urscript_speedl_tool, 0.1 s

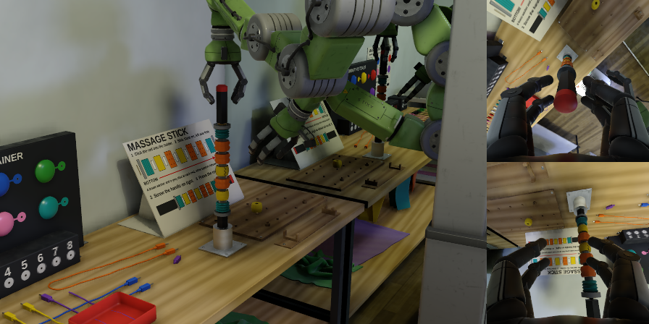R 63 406 1490, -47 79 41, -66 0 -75, 62, tips 18 -40 147, 18 39 147, -18 39 147, -18 -39 147. L -52 267 1523, 0 100 0, 99 0 12, 44, tips 18 30 146, 18 -30 146, -18 -30 146, -18 30 146. Base. Camera 1414, 0 28 96, 100 0 0

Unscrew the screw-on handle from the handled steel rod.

speedl(in_tool([0.000, 0.000, 0.000, 0.00, 0.00, 0.00]), a=5) # right
rq_move(128) # right
set_thumb([0.000, 0.000, 0.000]) # right
set_index([0.000, 0.000, 0.000]) # right
set_middle([0.000, 0.000, 0.000]) # right
set_ring([0.000, 0.000, 0.000]) # right
speedl(in_tool([0.000, 0.000, 0.000, 0.00, 0.00, 0.00]), a=5) # left
rq_move(181) # left
set_thumb([0.000, -0.016, 0.000]) # left
set_index([0.000, 0.016, 0.000]) # left
set_middle([0.000, 0.016, 0.000]) # left
set_ring([0.000, -0.015, 0.000]) # left
set_base([0.000, 0.000, 0.00])
